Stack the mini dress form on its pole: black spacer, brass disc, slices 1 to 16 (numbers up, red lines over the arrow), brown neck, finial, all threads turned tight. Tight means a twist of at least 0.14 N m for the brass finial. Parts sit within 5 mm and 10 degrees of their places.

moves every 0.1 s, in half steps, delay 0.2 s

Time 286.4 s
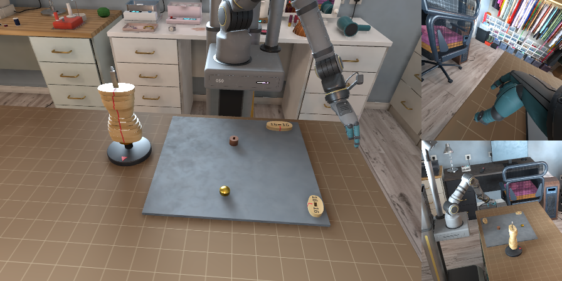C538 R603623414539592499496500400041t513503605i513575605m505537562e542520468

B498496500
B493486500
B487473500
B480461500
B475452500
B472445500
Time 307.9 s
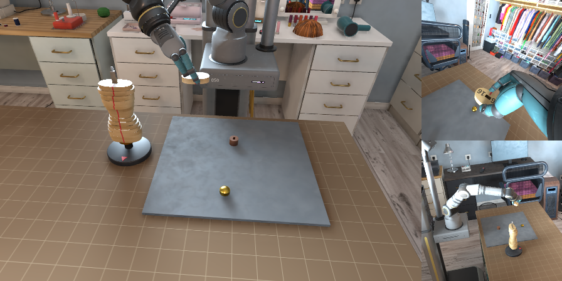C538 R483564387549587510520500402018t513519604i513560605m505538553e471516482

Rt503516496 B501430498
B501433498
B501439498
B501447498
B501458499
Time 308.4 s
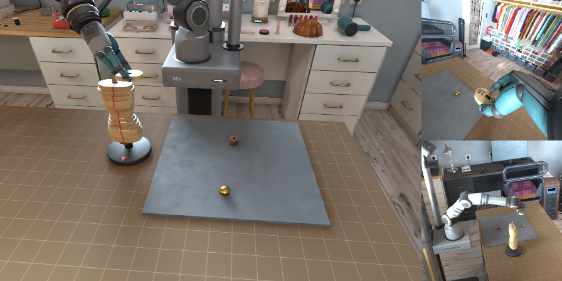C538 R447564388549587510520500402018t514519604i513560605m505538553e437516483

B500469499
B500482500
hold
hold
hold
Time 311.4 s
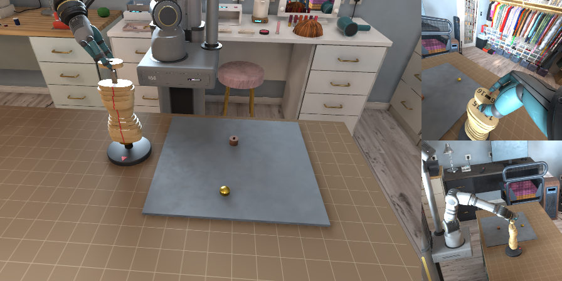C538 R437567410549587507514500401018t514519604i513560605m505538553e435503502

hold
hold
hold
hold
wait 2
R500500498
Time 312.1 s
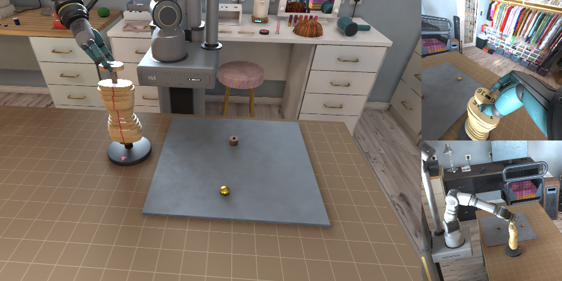C538 R437569410549587507514500401018t514519604i513560605m505538553e435503501

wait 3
R500504500t500515497
R500510500500502500500
R500516500
R500518500
R498518500
R498518498
R500524498
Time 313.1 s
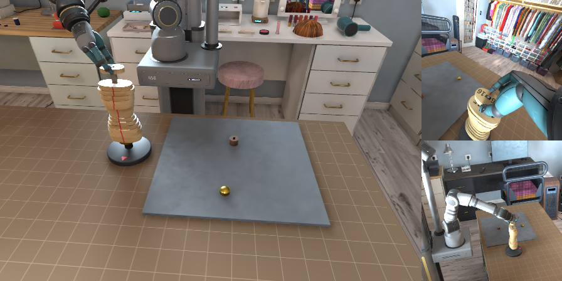C538 R437571410550587506513500401018t512519604i513560605m505538553e434504501

R500530500
R500528500
R500522500
R500518498
R500516498
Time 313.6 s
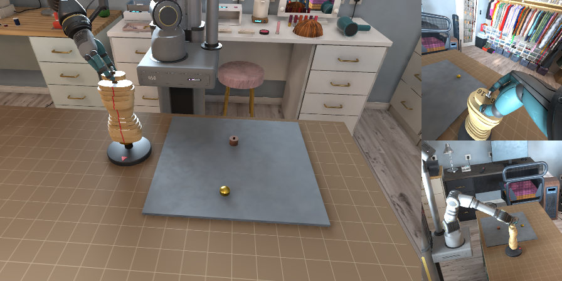C538 R437575410550587506513500401018t512519605i513560605m505538553e433505500

R500514498
R500508500t502516496
hold
hold
R500498500t502512497i501488497
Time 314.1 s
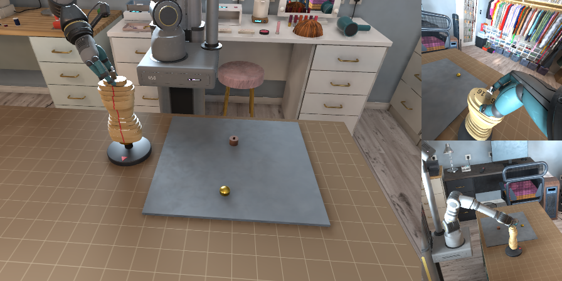C538 R437578410549587506513500401018t512519604i513560605m505538553e431505500

R500494500t500504499i500496499
R498476500t500499500i500501500
R500452498t500499500i500501500
R506422499500494500500t500498500i500501500
R520404500500486500500t500498500i500502500
R559428502500470500500t500494500i500506500m500500501
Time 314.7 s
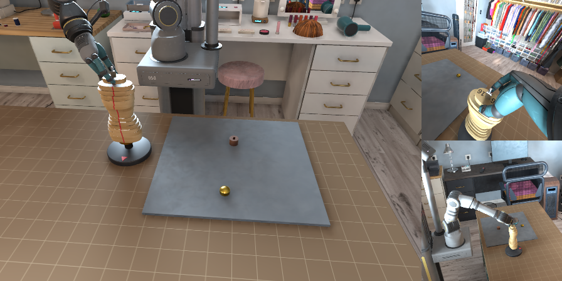C538 R437576410549587506513500401021t512517604i513562605m505538553e432505500

R597472506500454498500i500505500m500499504
R619526507500442498500i500503500m500498506
R625566508500436498500m500499506
R625588508500432500500m500500505e450542436
R623598508500432500500
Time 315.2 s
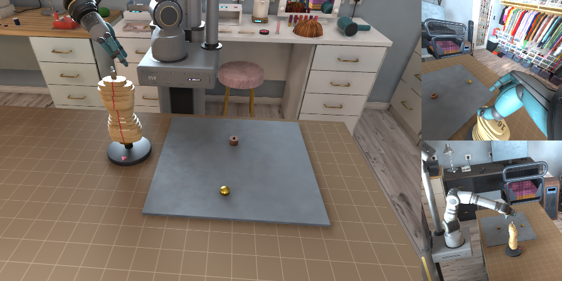C538 R451567412547587517536500407028t512511604i513567605m505536558e435504498

R623600508500432500500m500500502
R621602507500434500500
R623602508500434500500
R623602508500434500500
R623602510500434500500
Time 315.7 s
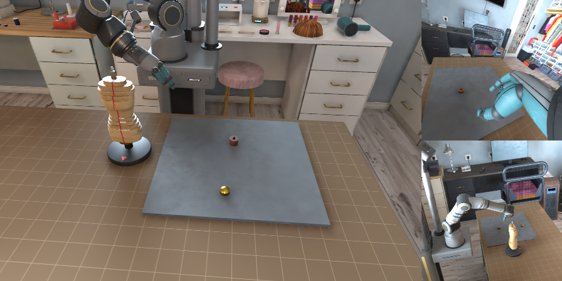C538 R474585414535586536572500431029t512510604i513567605m505537562e428515482

R623602510500434500500
R622604512498434500500
R624604512498434500500
R622606512498434500500
R614606510498436500500
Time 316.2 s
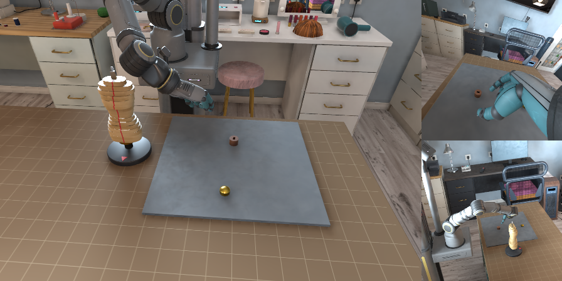C538 R496604416516586548595500468029t512510604i513567605m505537562e436533461

R594598510500444500500
R568584508500456502500
R540558506500472502500
hold
R506512501498494500500
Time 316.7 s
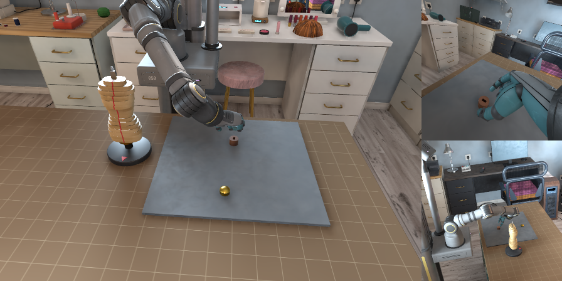C538 R514622417499586551600500503029t512510604i513567605m505537562e452550451

hold
hold
hold
R503510507t501503500i500497500
R506522511
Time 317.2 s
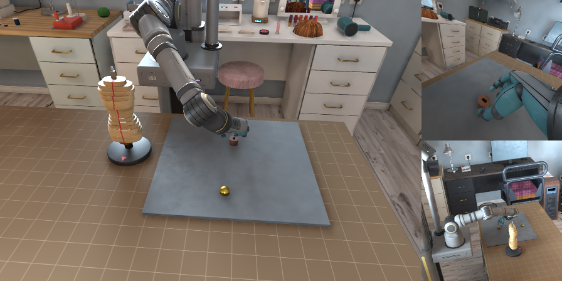C538 R516626418495587550600500510029t512510604i513567605m505537562e456554450

R506532511t501509499i501492499m500500499
R504534509t500501500i500499500m500500501
R501526504t500506499i500494499m500500499
Rt499498500i499502500m500500501
hold
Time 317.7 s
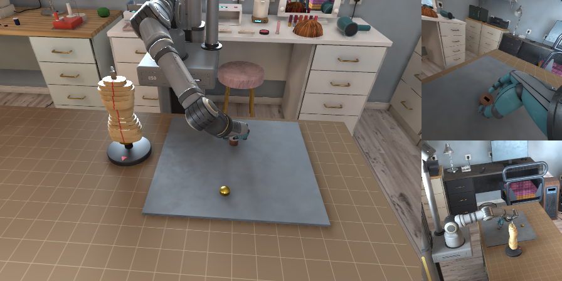C538 R517631419495587550600500510020t513516604i513562605m505537562e456556450

R498502500
hold
hold
R500500500t500503500i500498500
R500502500t500508500i500493500
Rt500503500i500496500
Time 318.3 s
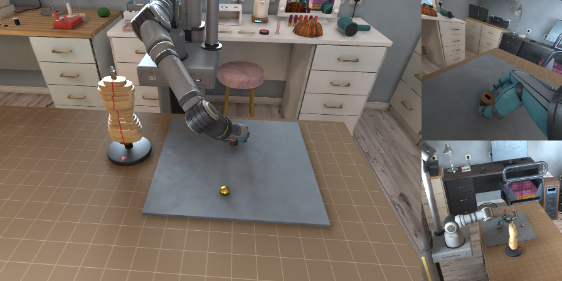C538 R517632419495587550600500510022t512515604i513563605m505537563e457557449

Rt501505500i501496500m500500499
Rt500500501i500499500
R498496500t500503500i500497500
R498480500t500502500i500499500
R492458498500504500500t501508498i501493498m500500499
R470434496500514500500t501514496i502487496m500500497
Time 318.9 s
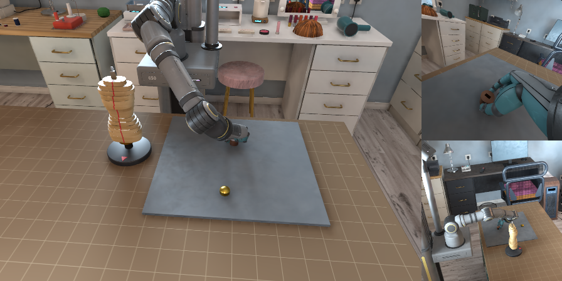C538 R517632419495587550600500510015t513520605i513558605m505536562e457557449

R444418492500528500500t501515496i502486496
R419410489500540500500t501515496i502485496m500500497
R405406486500548500500m500500497
R399404485500552500500
R395404486502552500500i501486496m500500497
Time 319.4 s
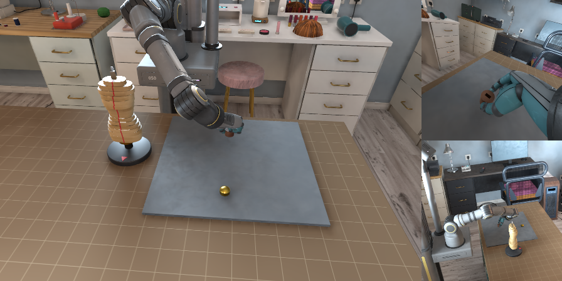C538 R512621418501587550600500499012t513522604i514557605m505537559e449547452

R395404486502554500500
R395404486502552498500
R395404486502554498500t502515496m500500498
R395404486500554500500
R395404486500554500500
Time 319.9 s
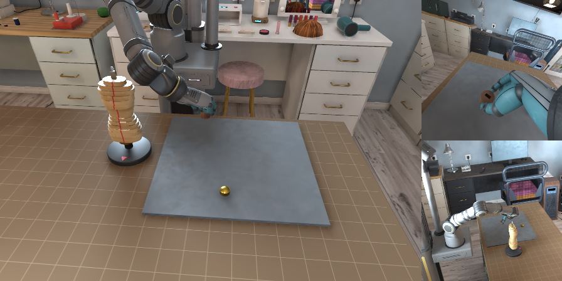C538 R491601415519587546592500462012t513522604i513556605m505537555e431526468

R395406486500552500500m500501499
R395406486502552500500
R395406486502552500500
R397404486502554500500
R397404486500554498500
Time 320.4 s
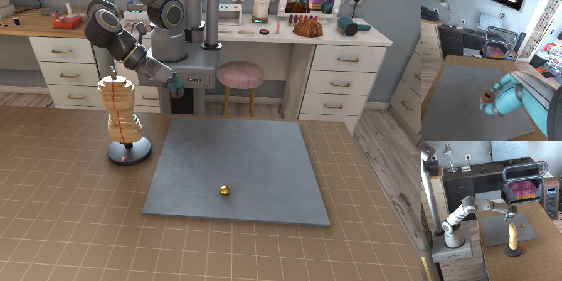C538 R472583411534587536574500432012t513522604i513556605m505537553e428514484

R397406486500554498500
R395412486500552500500
R391432485500552500500
R389456485500552500500
R395484486500546500500
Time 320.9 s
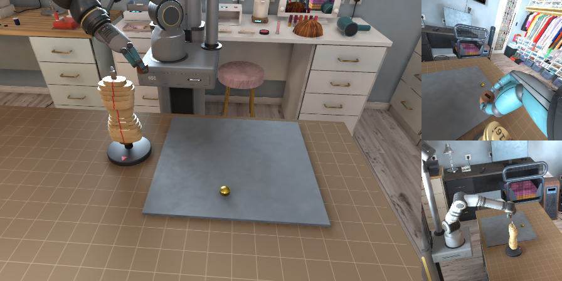C538 R452566408544587523546500411012t513522604i513556605m505538553e432507495

R410500489500538500500
R440506491500524500500
R466506495
hold
hold
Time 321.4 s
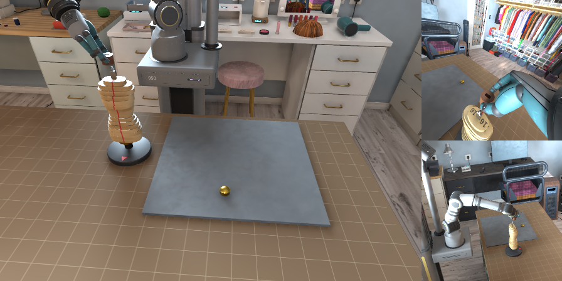C538 R436563406549587511522500403012t513522604i513556605m505538553e431506497

hold
hold
R506502509
R510506519500502500500
R515508526
R515510526
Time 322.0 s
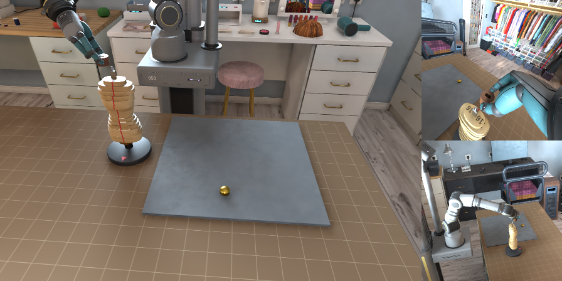C538 R435563406549587510520500402012t513522604i513556605m505538553e432506498

R510512519500502500500
R506512509
R503512505
R502512500
R500516500e487504501
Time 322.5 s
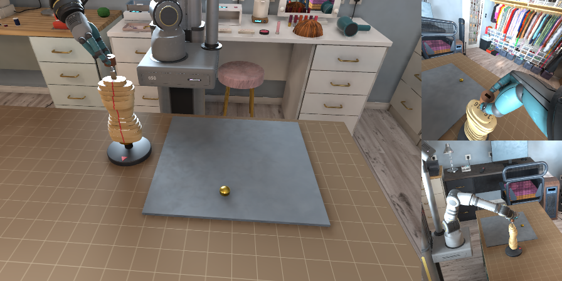C538 R437565410549587509519500402012t513522604i513556605m505538553e435504500

R500518500
hold
hold
hold
hold
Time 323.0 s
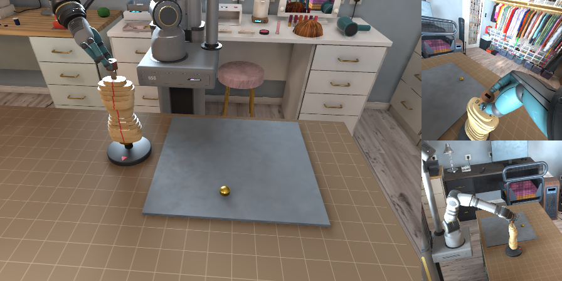C538 R437568410549587509519500402012t513522604i513556605m505538553e433504500

R498504498
R498508498
R498512498
R500514500
R500516500
R500518500
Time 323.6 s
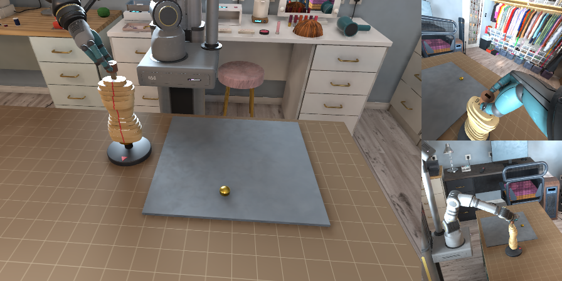C538 R437569410549587509519500402012t513522604i513556605m505538553e432505500

R500518500
R500518500
R500516500
R500516500
hold
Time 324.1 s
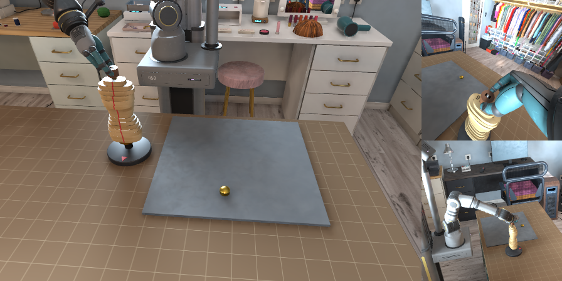C538 R437572410549587509519500402012t513522604i513556605m505538553e431505500

hold
Rt500515496
hold
hold
Rt501507498i501492498
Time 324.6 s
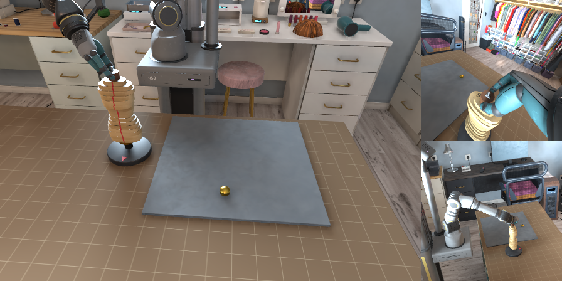C538 R437574410549587509519500402012t513522604i513556605m505538553e431506499

R498494498t501500500i500499500
R498478498t501499500i500501500
R498454498t500499500i500502500
R501422496t500498500i500502500
R508400491500500502500t500498500i500503500
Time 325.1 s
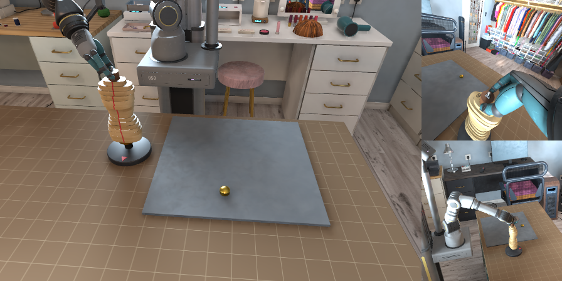C538 R437573410549587509519500402015t513520604i513558605m505538553e431505500

R540416476501502506500t500494500i500505500m500499504
R574452458499502512500t500495500m500499506
R599508447499504516500i500503500m500499506
R606550443496504520500m500500505
R604580442496504520500m500500504
